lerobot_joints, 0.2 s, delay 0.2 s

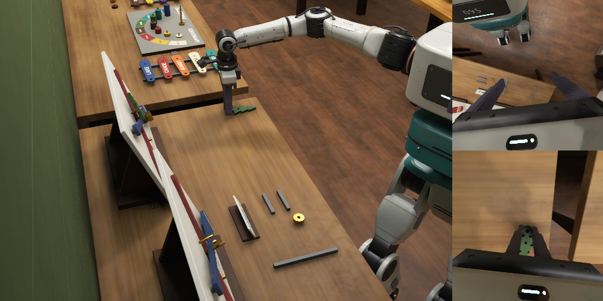R joints 112 102 -118 68 -92 82 2, 247 -726 13, 0 0 -100, -57 -82 0, 25. L joints 156 25 -114 85 147 -105 54, 350 130 434, 0 0 -100, 0 100 0, 128. Torso joints 315. Base. Camera 1249 396 997, -52 -59 -61, -74 68 -3
{"right_j1.pos": 111.7, "right_j2.pos": 102.3, "right_j3.pos": -117.7, "right_j4.pos": 68.2, "right_j5.pos": -91.9, "right_j6.pos": 82.3, "right_j7.pos": 1.9, "right_grip.pos": 20, "left_j1.pos": 156.1, "left_j2.pos": 25.1, "left_j3.pos": -114.4, "left_j4.pos": 85.2, "left_j5.pos": 146.8, "left_j6.pos": -104.7, "left_j7.pos": 54.5, "left_grip.pos": 100, "t1.pos": 315.0, "forward.pos": 0.0, "left.pos": 0.0, "turn_left.pos": 0.0}

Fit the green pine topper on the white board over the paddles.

{"right_j1.pos": 111.5, "right_j2.pos": 102.8, "right_j3.pos": -111.3, "right_j4.pos": 69.5, "right_j5.pos": -94.3, "right_j6.pos": 88.0, "right_j7.pos": 2.1, "right_grip.pos": 0, "left_j1.pos": 156.1, "left_j2.pos": 25.1, "left_j3.pos": -114.4, "left_j4.pos": 85.2, "left_j5.pos": 146.8, "left_j6.pos": -104.7, "left_j7.pos": 54.4, "left_grip.pos": 100, "t1.pos": 315.0, "forward.pos": 0.0, "left.pos": 0.0, "turn_left.pos": 0.0}
